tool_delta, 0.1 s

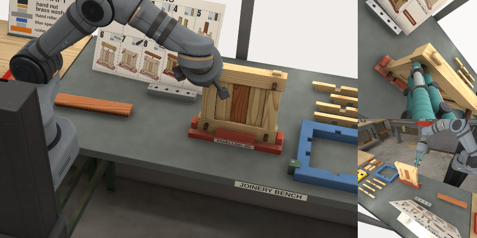R 105 884 1232, 17 72 67, 19 -69 70, 16. Base. Camera 1914, 2 64 77, 100 -3 0

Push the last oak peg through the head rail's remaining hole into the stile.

R499504503502500500498 B500500500
